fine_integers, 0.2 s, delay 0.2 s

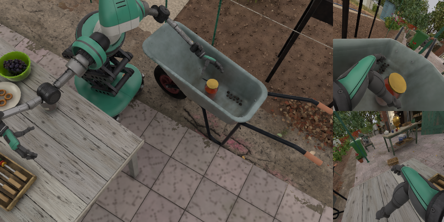R 226 -759 936, 56 59 -58, 72 -69 0, 96, tips 15 -25 115, 21 119 116, 4 119 117, -13 120 114, -28 115 94. L 715 338 558, 56 -71 -44, -79 -61 -2, 96, tips 15 25 116, 21 -119 116, 4 -120 118, -12 -120 114, -27 -114 95. Camera 987 -935 2331, -20 42 -89, 86 51 5
22634,-75877,93622,-23091,-9880,-11818,9600,1507,-2494,11537,2080,11890,11608,375,11934,11726,-1275,11953,11390,-2808,11491,9431,71453,33800,55843,20892,-10410,13206,9600,1471,2524,11584,2125,-11884,11578,449,-11961,11788,-1215,-11962,11382,-2726,-11368,9526

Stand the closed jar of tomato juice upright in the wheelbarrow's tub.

22640,-75887,93596,-23094,-9878,-11812,9600,1499,-2509,11527,2073,11910,11608,382,11870,11801,-1284,11947,11385,-2810,11554,9312,70765,34598,64925,20822,-10485,13176,9565,1522,2567,11509,2166,-11913,11596,443,-11965,11781,-1207,-11947,11393,-2789,-11622,9281
